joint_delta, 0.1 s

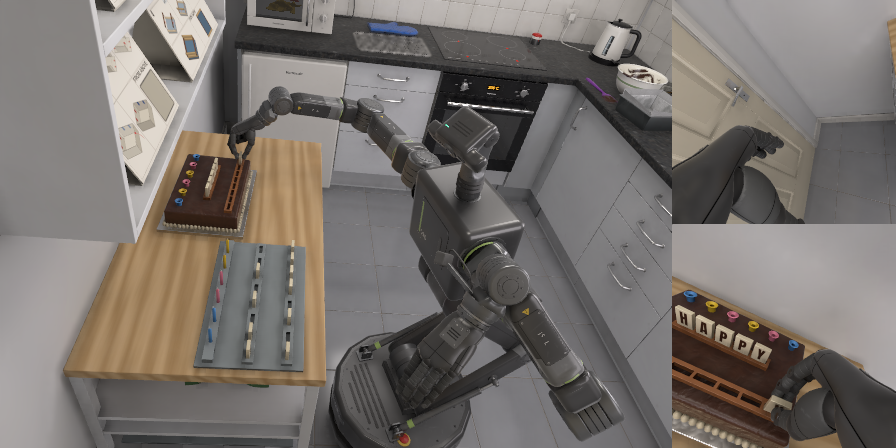R joints 101 84 -84 85 -94 59 -154, 528 -540 104, 13 20 -97, 94 -33 5, 6, tips 14 37 125, 24 57 126, 7 58 125, -10 43 56, -22 42 51. L joints 131 87 -74 120 85 -112 51, 342 431 259, 0 -1 -100, -91 -42 0, 96, tips 15 12 123, 21 -106 124, 4 -106 125, -13 -107 122, -28 -104 102. Torso joints 209. Base. Camera 726 831 999, -30 -71 -64, -95 28 12

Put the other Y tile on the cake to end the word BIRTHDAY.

R500500500499500499499503t500499500i500503500m500501500r500500500l501500500 B500500500
